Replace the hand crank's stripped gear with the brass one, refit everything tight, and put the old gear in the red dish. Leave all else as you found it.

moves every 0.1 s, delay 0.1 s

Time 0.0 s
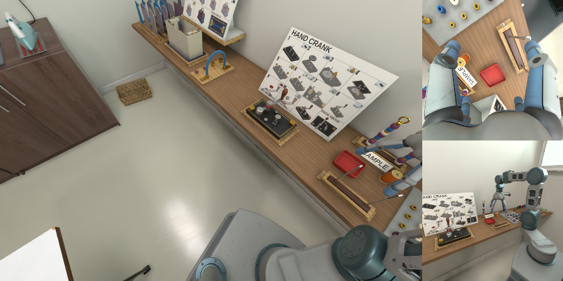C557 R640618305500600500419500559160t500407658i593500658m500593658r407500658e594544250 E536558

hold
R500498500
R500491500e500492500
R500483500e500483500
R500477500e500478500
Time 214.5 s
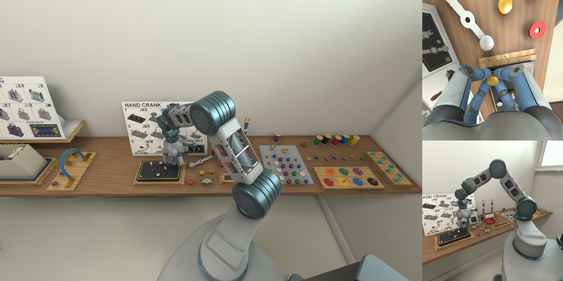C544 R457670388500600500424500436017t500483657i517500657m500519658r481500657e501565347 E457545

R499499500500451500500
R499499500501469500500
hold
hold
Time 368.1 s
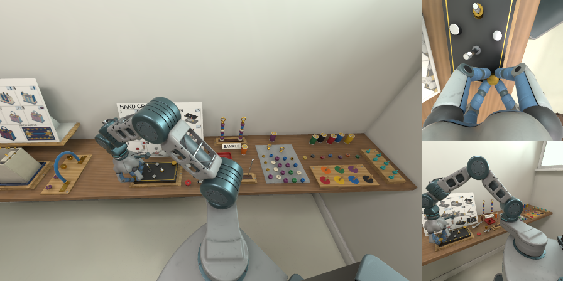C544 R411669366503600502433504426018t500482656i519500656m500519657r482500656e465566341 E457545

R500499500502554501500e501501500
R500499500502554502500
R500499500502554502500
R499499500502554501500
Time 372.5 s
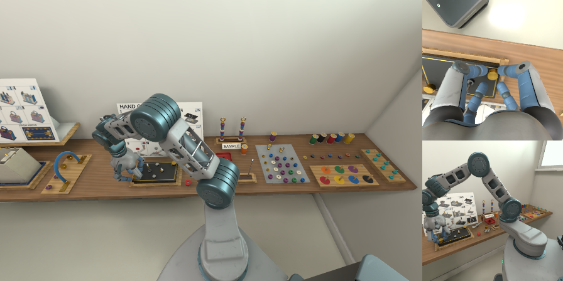C544 R410665366504600503414502550036t500472657i528500657m500528657r472500657e466563340 E457545

R500500500498446499500e503504501
R500500500498446498500
R500500500498447498500
R500500500498447499500
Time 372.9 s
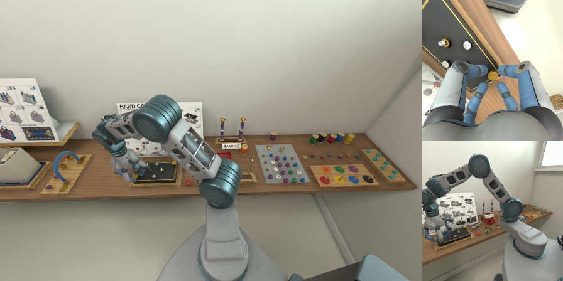C544 R410665366504600502404504473036t500472657i528500657m500528657r472500657e466564340 E457545

R500500500498446499500
R501500500499446499500
R500500500499446499500
R500499500498447498500
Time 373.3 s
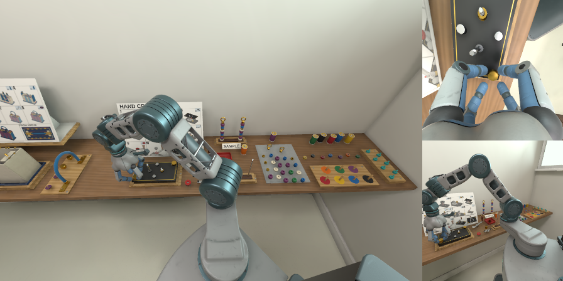C544 R411665366503600502452504412036t500472657i528500657m500528657r472500657e467564340 E457545

R500504500499459499500
R500513500500479500500e498508502
R500514500
R500507500500500500500
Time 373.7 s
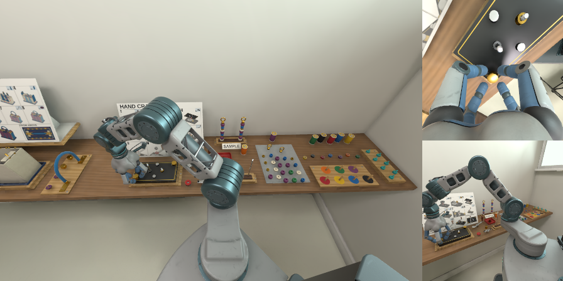C544 R411668366504600503499503400036t500472657i528500657m500528657r472500657e466566341 E457545

hold
hold
hold
Rt500504500i496500500m500496500r504500500
hold
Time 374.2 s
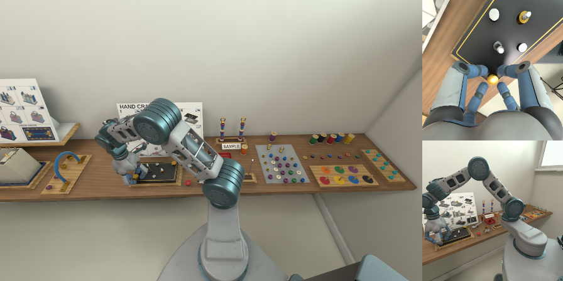C544 R410669366504600503498503400036t500472657i528500657m500528657r472500657e466567341 E457545

Rt500504500i496500500m500496500r504500500
Rt500504500i496500500m500495500r504500500
Rt500504500i496500500r504500500
Rt500504500i496500500m500495500r504500500
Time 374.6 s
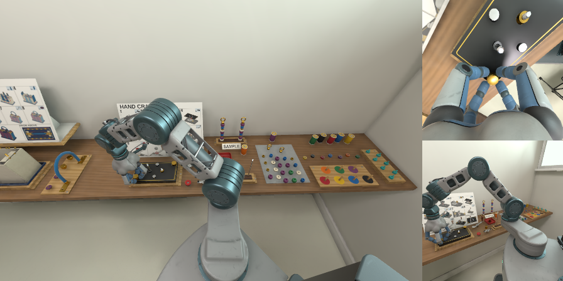C544 R411669366503600503498503400025t500478657i523500657m500522657r477500657e466567341 E457545

Rt500499500i500500501m500501500r504500500
Rt500501500i499500500m500499500r499500500
Rt500510496i485500493m500485493r513500494
Rt500517492i475500486m500474486r523500487
R500500500500512500500t500515492i477500487m500477487r522500488
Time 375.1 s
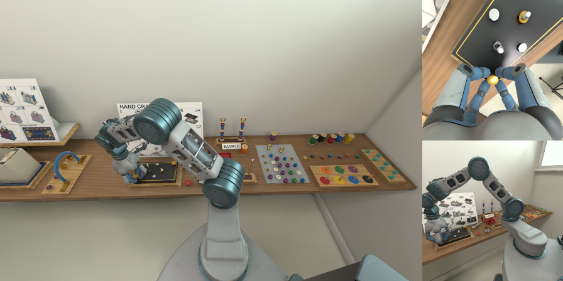C544 R411669366504600503498503400022t500480657i521500658m500521658r480500657e466567341 E457545

R500500500501533501500t500516491i475500485m500474485r524500486
R500499500502548501500t500517490i474500484m500473484r525500485
R500499500502553501500t500519489i471500482m500470481r528500482
R500499500502554501500t500521488i468500480m500467479r531500480
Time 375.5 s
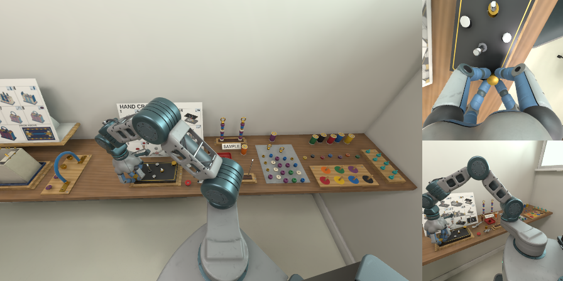C544 R411670366504600502449504414018t500481656i519500657m500519657r481500656e465567341 E457545

R500499500502554502500t500522487i467500478m500466477r532500478
R500499500502554502500e501500500
R500499500502554502500r531500479
R500499500502554501500
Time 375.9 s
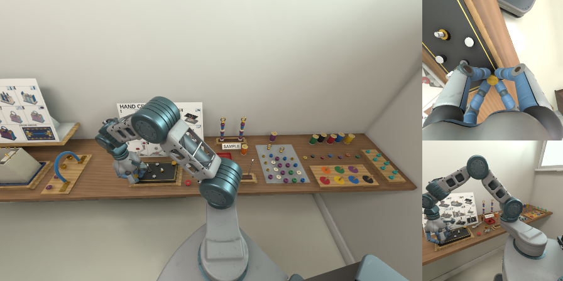C544 R411670366503600502403504477018t500481656i519500656m500518657r482500656e465566341 E457545

R500499500502554501500
R500499500502554501500
R500499500502554502500
R500499500502553502500e501500500
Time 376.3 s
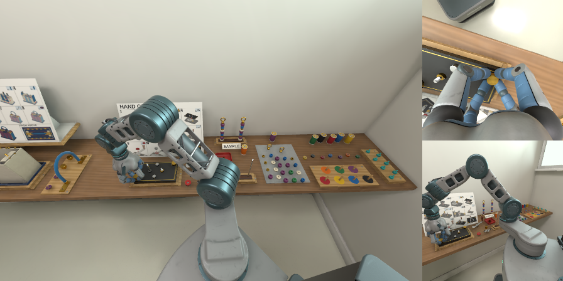C544 R411670366504600502416502554017t500481656i519500656m500518657r482500656e464565341 E457545

R500499500502553501500
R500499500502554501500
R500499501502554502500i469500479r533500477
R500499500502554502500
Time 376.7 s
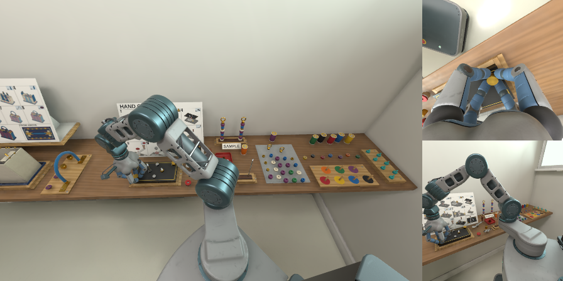C544 R411669366504600502479499598017t500482656i518500656m500518657r481500657e464565341 E457545

R500499500502554501500
R500499500502554501500e499500500
R500499500503554501500
R500499500503554501500
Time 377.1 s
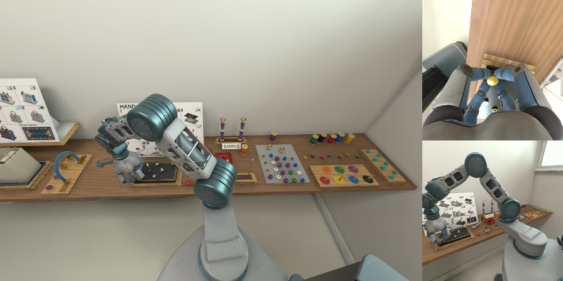C544 R411670366504600502547497588017t500482656i518500656m500518657r481500656e463564341 E457545

R500499501502554501500
R500499501502542501500
R500499500501520501500
R500499500501505500500
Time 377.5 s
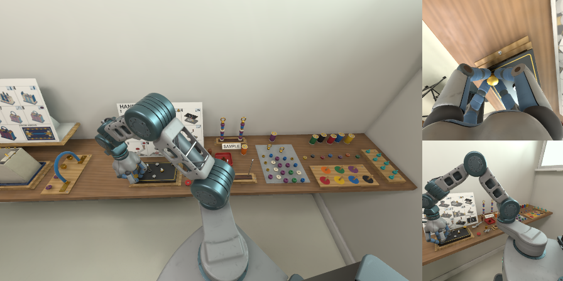C544 R411670366504600502595496530017t500482656i518500656m500519657r482500656e462563340 E457545

hold
hold
Rt500511494i483500491m499481490r518500490
Rt500499500i499500500m500499500r499500500
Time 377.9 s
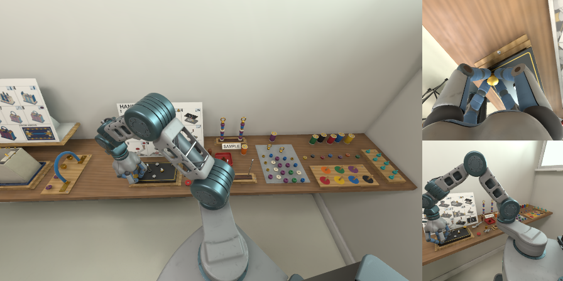C544 R411670366504600502596496529017t500482656i518500656m500519657r482500656e462563340 E457545

Rt500498500i502500500m500502500r498500500
Rt500496500i504500500m500504500r496500500
Rt500494500i506500500m500507499r494500500
Rt500493500i506500500m500507499r494500500
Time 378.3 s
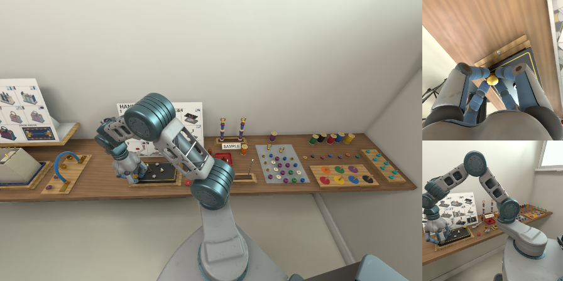C544 R411669366504600503596496529025t500478656i522500657m500522657r478500657e462563340 E457545

Rt500496501m500505500
Rt500498501i503500500
R500495500r499500501
R500487500
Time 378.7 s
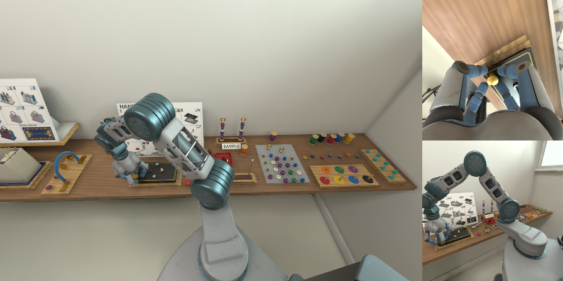C544 R411669366504600503596496529036t500472657i527500657m500528657r473500657e462563340 E457545

R500486500499488500500
R500493500499467499500
R500499501498452499500e505504502
R500500500498447499500
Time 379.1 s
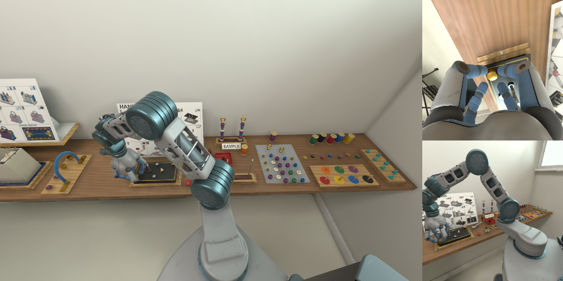C544 R410665366504600503582495558037t500472657i528500657m500528657r472500658e464561339 E457545

R501500500498447499500
R500499500498446498500
R500500500498446498500
R500500500498446499500
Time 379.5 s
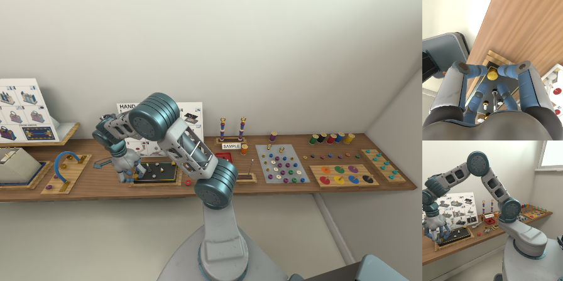C544 R411665366504600502516497599037t500472657i528500657m500528657r472500658e465563340 E457545

R500500500498446499500
R500500500498447499500
R500500500498447498500
R500500500499446498500e502505500
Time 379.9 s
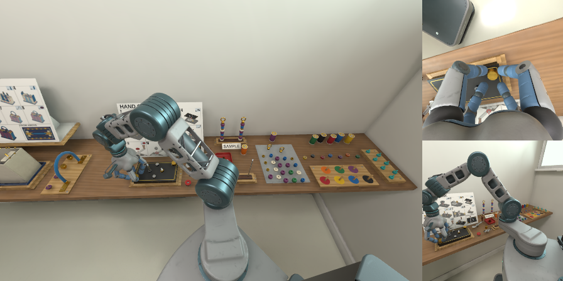C544 R411665366503600502440500580037t500472657i528500657m500528657r472500658e465563340 E457545

R500500500499446499500
R501500500498447499500
R500500500498447498500
R499500500498446498500
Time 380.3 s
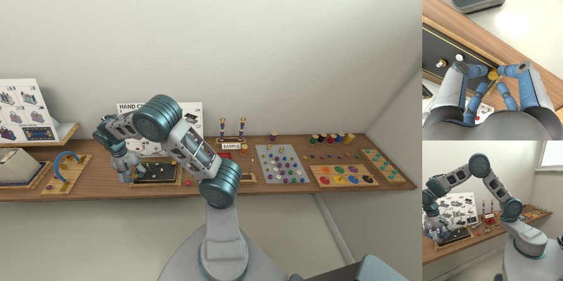C544 R411665366503600503401503513037t500472657i528500657m500528657r472500658e466564340 E457545

R500500500498446499500
R501500500498447499500
R500500500499447498500
R499500499499446498500
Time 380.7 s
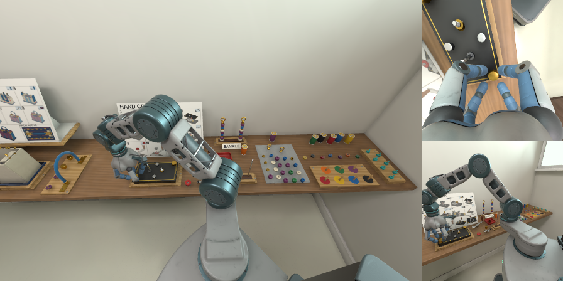C544 R411665366503600502421504438037t500472657i528500657m500528657r472500658e466564340 E457545

R500500499498446499500e501504501
R501500500498446499500
R501504501499458499500
R499512500500480499500
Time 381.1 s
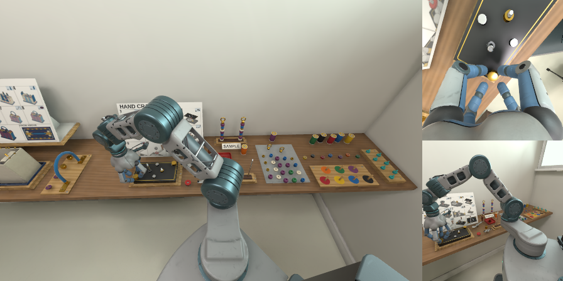C544 R410665366503600502488503401037t500472657i528500657m500528657r472500658e467565340 E457545

R499514500500495500500
hold
R501501500
hold
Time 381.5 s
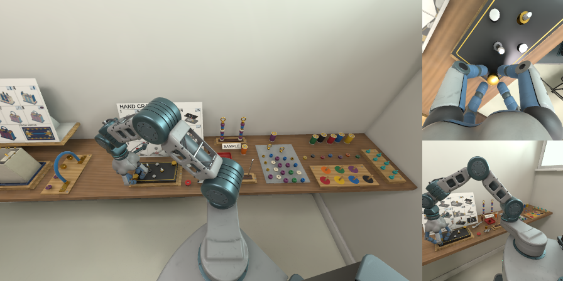C544 R411669366504600503498503400037t500472657i528500657m500528657r472500658e465567341 E457545

hold
Rt500504500i496500500m500496500r506500499
hold
Rt500504500m500496500r505500500
Rt500504500i496500500m500496500r504500500
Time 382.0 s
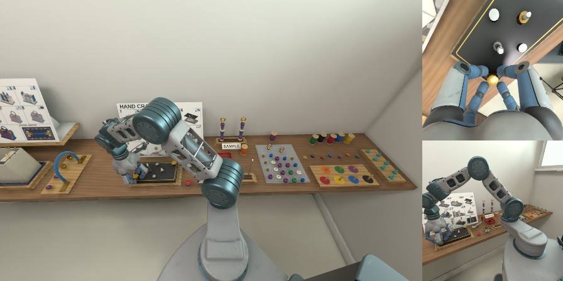C544 R411669366503600503498503400033t500474657i526500657m500526657r475500657e465567341 E457545

Rt500504500m500496500r504500500
Rt500504500i496500500m500496500r505500500
Rt500505500i496500500m500496500r499500500
Rt500501500i501500500m500499500r501500500
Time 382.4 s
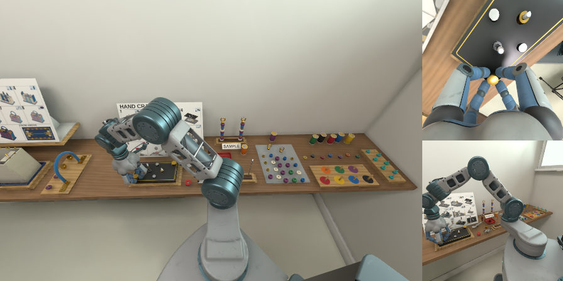C544 R411669366503600503498503400023t500480657i522500657m500522657r480500658e465567341 E457545

Rt500508496i487500494m500486494r515500493
Rt500515491i477500487m500476486r526500486
R500500500500512500500t500516491i476500486m500474485r526500485
R500499500501533501500m500476485
